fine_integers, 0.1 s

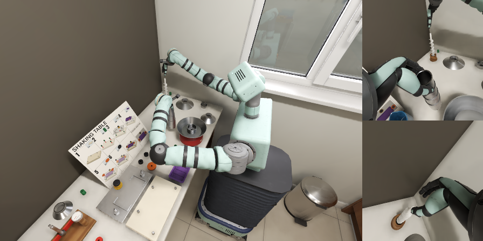R 725 -356 280, 21 16 -96, 61 -79 0, 38, tips 12 14 105, 18 64 106, 3 65 105. L 532 -57 231, -25 -46 -85, -88 48 0, 32, tips 13 -15 105, 17 -58 105, 4 -60 106. Base. Camera 144 685 898, 28 -67 -69, -92 -39 0
72468,-35636,28001,-28669,-9787,-3817,3827,1249,1387,10501,1761,6440,10575,328,6506,10547,53208,-5675,23139,13427,-22743,3773,3179,1269,-1492,10475,1749,-5850,10546,375,-6012,10591,0,0,0

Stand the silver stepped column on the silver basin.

72420,-35659,28007,-28663,-9785,-3826,3841,1269,1388,10506,1804,6491,10575,273,6446,10557,52728,-5613,26487,13072,-22691,3771,1736,1553,-4304,9658,1677,-4016,9968,421,-4884,10241,6,-3,-1
